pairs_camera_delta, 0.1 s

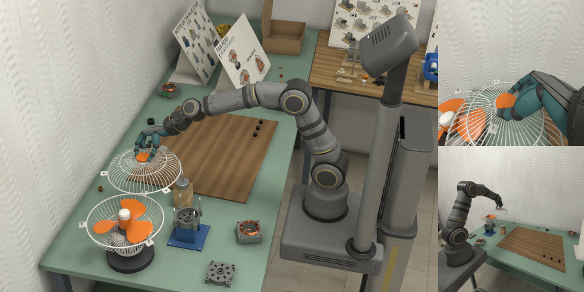R -238 29 1696, -36 93 -2, -84 -32 44, 24, tips 12 12 105, 12 60 105, 6 37 53. Base. Camera 1297, -1 -81 -59

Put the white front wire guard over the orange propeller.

position x=-17 y=+36 z=-51 rotation rx=-0.5 ry=-4.9 rz=-3.5 grip=-15 thumb thumb_x=+2 thumb_y=+27 thumb_z=-6 index index_x=+4 index_y=-25 index_z=-8 middle middle_x=+0 middle_y=+0 middle_z=+0 | base forward=+0 left=+0 turn_left=+0.0
